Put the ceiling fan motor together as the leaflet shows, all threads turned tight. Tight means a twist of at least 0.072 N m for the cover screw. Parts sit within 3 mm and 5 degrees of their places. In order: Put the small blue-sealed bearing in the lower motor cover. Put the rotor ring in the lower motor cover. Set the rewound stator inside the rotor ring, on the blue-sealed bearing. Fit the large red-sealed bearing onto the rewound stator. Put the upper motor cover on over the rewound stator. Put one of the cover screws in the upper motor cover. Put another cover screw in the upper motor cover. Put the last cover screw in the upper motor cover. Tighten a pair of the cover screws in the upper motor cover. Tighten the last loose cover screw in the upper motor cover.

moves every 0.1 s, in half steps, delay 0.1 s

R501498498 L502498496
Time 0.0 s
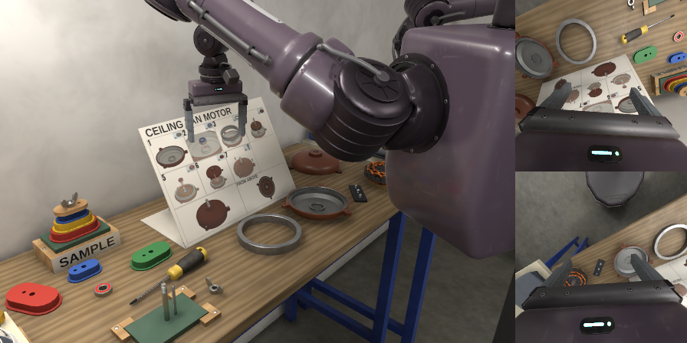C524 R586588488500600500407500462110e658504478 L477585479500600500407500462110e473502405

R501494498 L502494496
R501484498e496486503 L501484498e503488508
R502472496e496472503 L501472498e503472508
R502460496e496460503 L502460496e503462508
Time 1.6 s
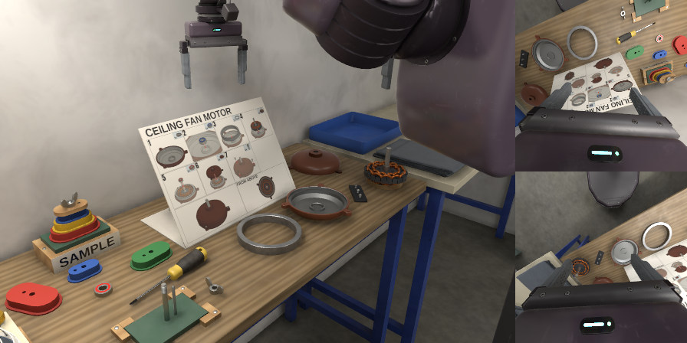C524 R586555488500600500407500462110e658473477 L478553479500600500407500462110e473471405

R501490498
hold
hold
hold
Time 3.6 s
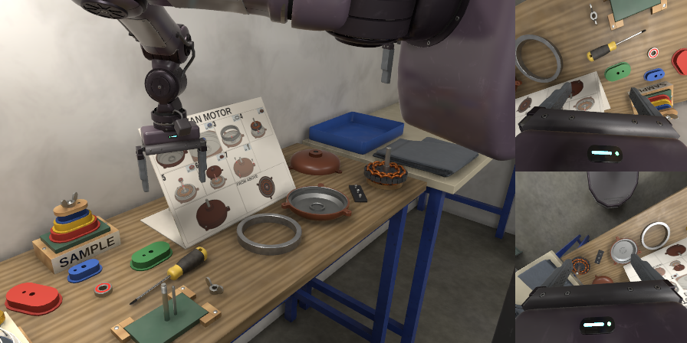C524 R585554488501600500407500462110e658470478 L456605453500600499407500462110e457501387

hold
hold
hold
hold
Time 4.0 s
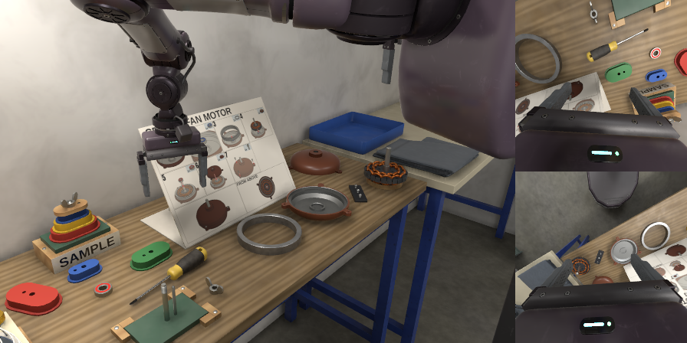C524 R586554488501600500407500462110e658471478 L457606453500600500407500462110e457502387

hold
L503496499
L504496497
hold
L504496497
hold
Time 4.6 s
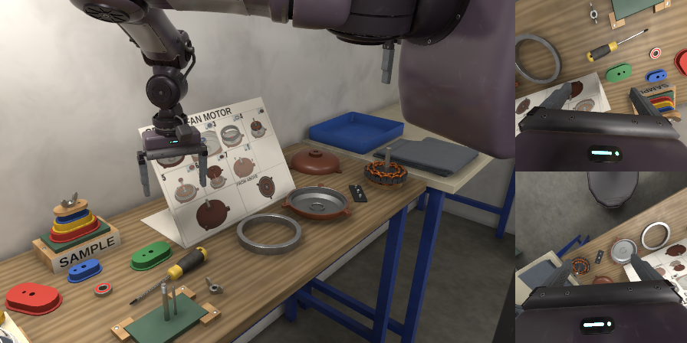C524 R586554488501600500407500462110e658471478 L457606453500600500407500462110e456502387

hold
B502502502
B508509507
B517519514
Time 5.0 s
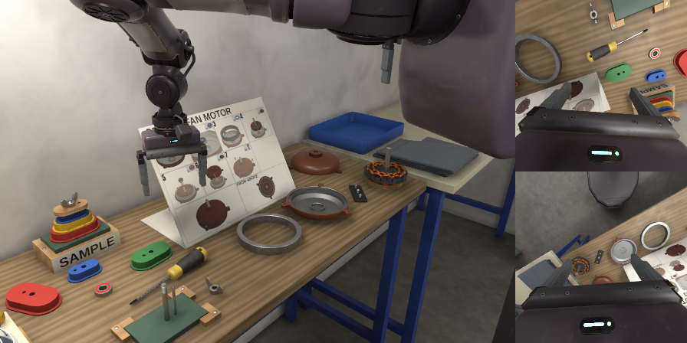C524 R584554489500600500408500461110e655471479 L455605452500600500408500462110e455501387

B525528521
B531536527
B536542532
B540546535
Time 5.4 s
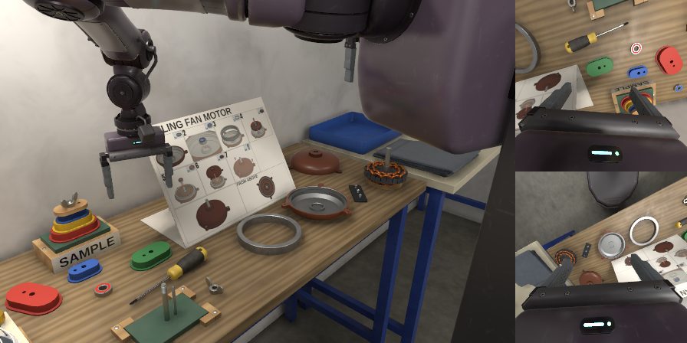C524 R555555495500600500411500454110e627471490 L430606448500600499411500455110e436502383

B541547536
B539547535
B536543532
B532538529
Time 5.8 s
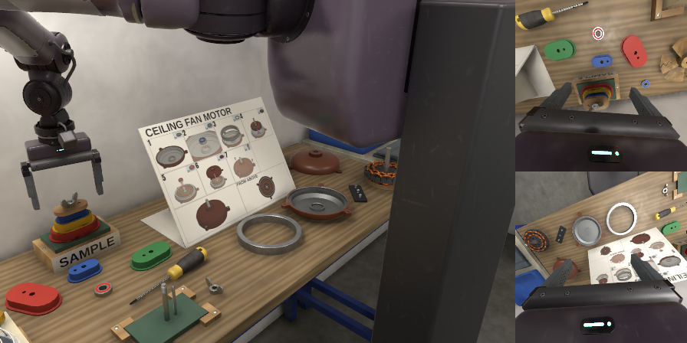C524 R517554498501600500416501445110e590471502 L397606439500600500416500445110e410501373

B527530524
B520522517
B511512510
hold
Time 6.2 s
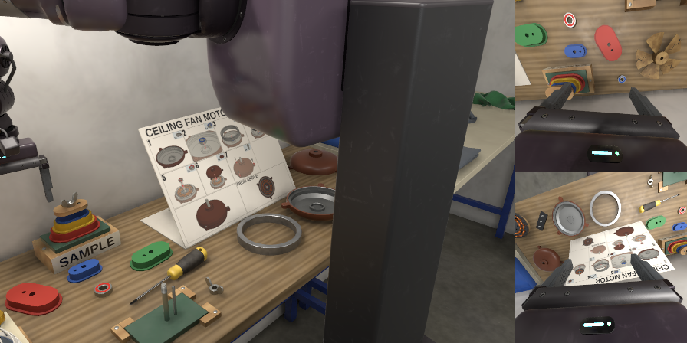C524 R496554498501600500420501441110e571471506 L381606432501600500419500441110e398501368

hold
hold
hold
hold
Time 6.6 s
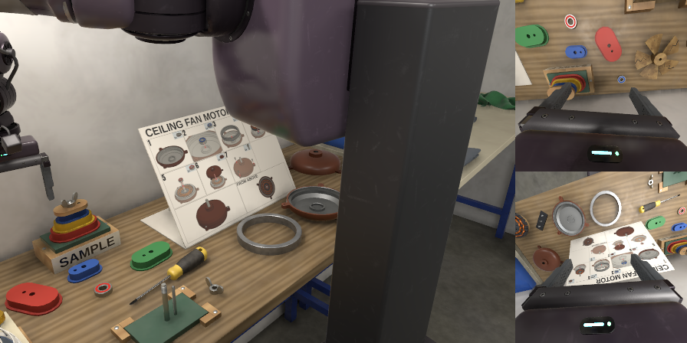C524 R500554498500600500420500441110e571471506 L383605432500600500419500441110e398501368

hold
hold
hold
hold
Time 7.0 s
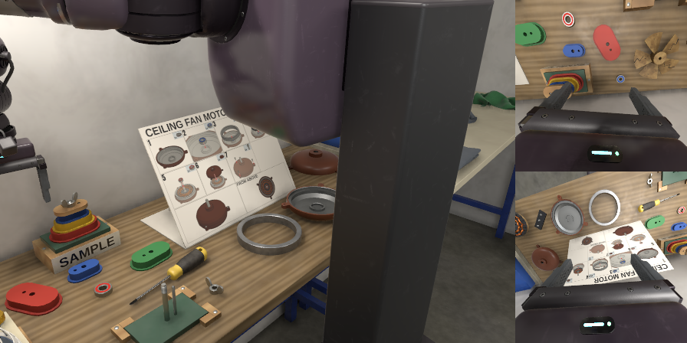C524 R497554498501600500420501440110e570471506 L381606432500600500420500441110e398501368

hold
L497484497500500500495
R500500500 L483478496500502500469
L458508491502504501500
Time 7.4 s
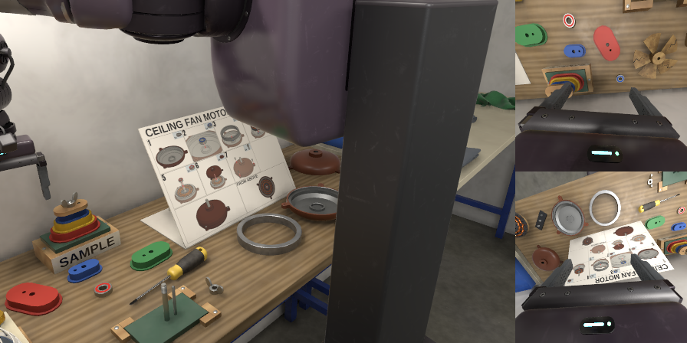C524 R498554498500600500420500441110e570471506 L380603432500600500419500441110e398501367

L438548484502506501460
L433572480500508500460
L439578485499508502460
L454582490499506502473
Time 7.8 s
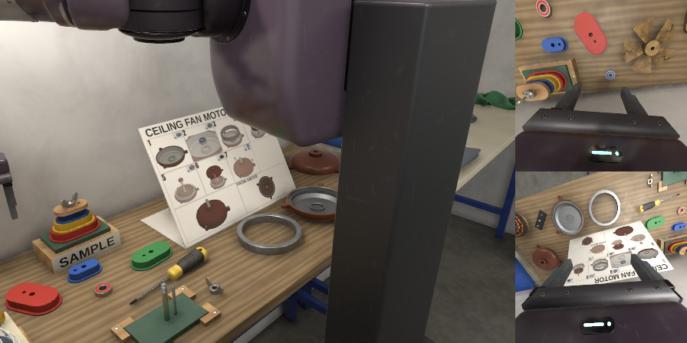C524 R498554498501600500420501440110e570471506 L366617429500600500416500445061e398507374

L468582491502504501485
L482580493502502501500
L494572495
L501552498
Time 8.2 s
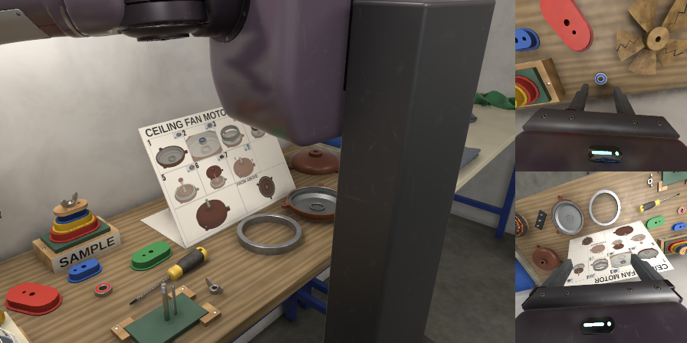C524 R498554498501600500420500441110e570471506 L361635427500600500415500447046e400518382

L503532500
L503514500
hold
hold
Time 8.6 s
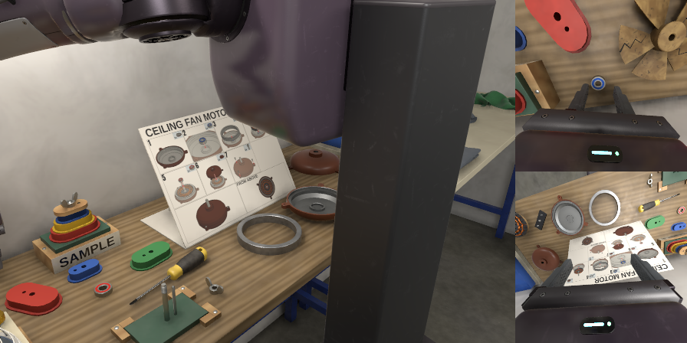C524 R498554498501600500420500441110e570471506 L361640427500600500415500447046e401521384

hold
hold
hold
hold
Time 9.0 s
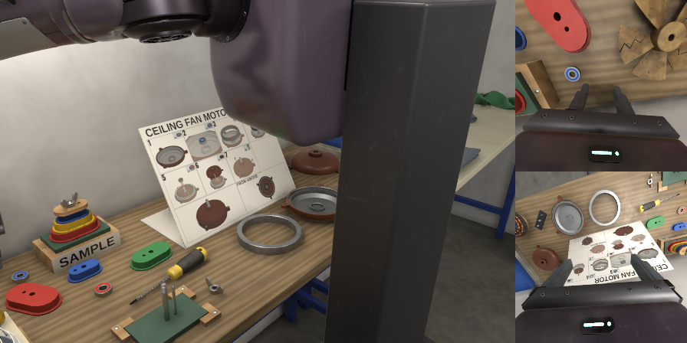C524 R498554498501600500420500441110e570471506 L361640427500600500415500447046e401521384

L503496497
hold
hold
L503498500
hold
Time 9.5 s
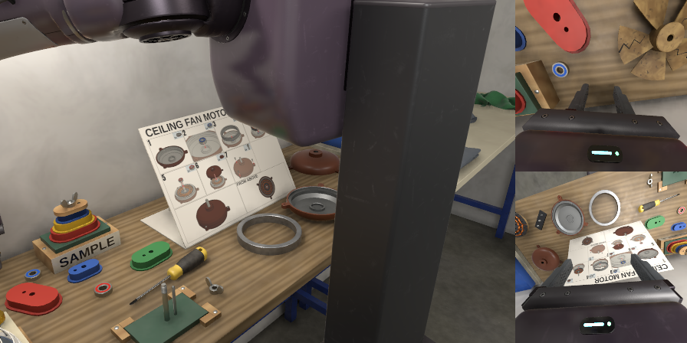C524 R498554498501600500420500441110e570471506 L361640427500600500415500447046e401521384

hold
hold
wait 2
L504478498
L508460499500504500500
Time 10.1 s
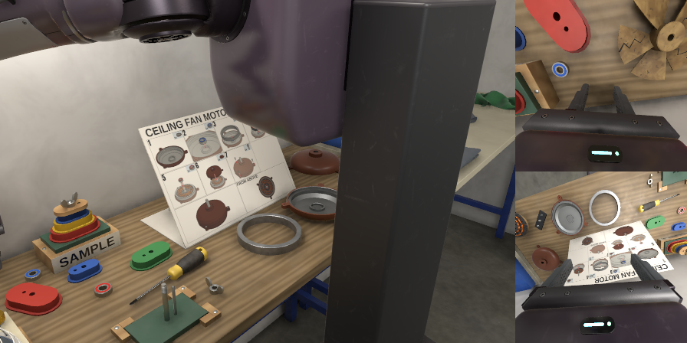C524 R498554498501600500420500441110e570471506 L361638427500600500415500447046e400520383

L526454506500526500500
L548460512499548502500
L567480517500568500500
L578504522498580499500
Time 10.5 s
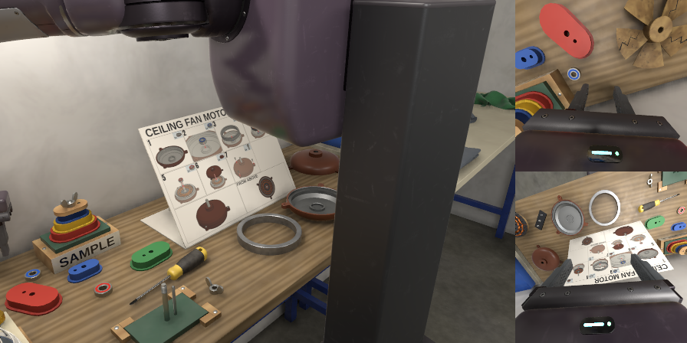C524 R498554498501600500420501440110e570471506 L369631430500600500403500478046e399513379

L574524521500576500500
L561534518500564500500e506520518
L536536507500538500500e506534515
L514528502500514500500e505532512
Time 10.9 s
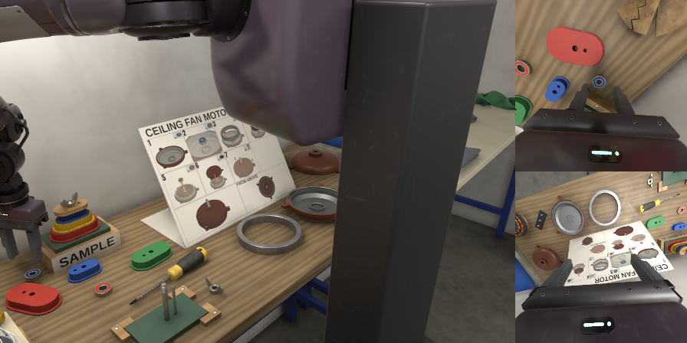C524 R498554498501600500420500441110e570470506 L382638433500600500403500524046e399516381

L504514498e504516511
hold
L501498498
hold
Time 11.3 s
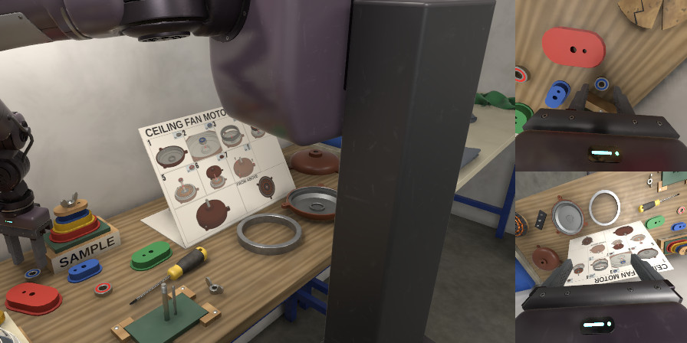C524 R498554498501600500420500440110e570470506 L382640433500600500403500525046e400518382

L503500500
L501512498
L501526498
L501530498
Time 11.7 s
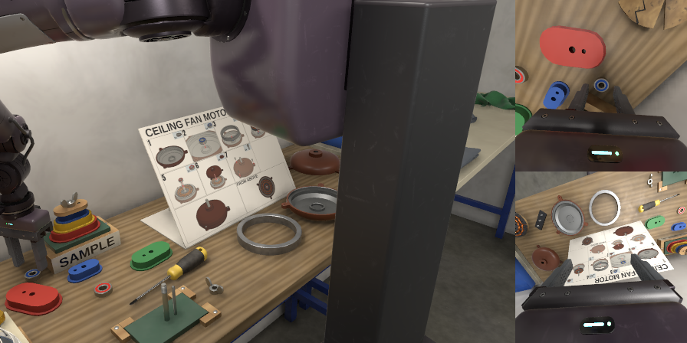C524 R498554498501600500420500441110e570470506 L382643433500600500403500524046e400520383

L501524498
L501512498
L501502498
hold
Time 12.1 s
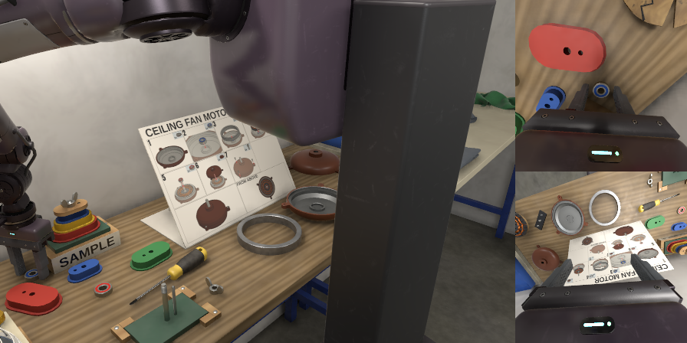C524 R498554498501600500420500441110e570470506 L382647433500600500403500524046e401522384

L503498500500498500460
L503498500500498500460
L503498500500500500460
hold
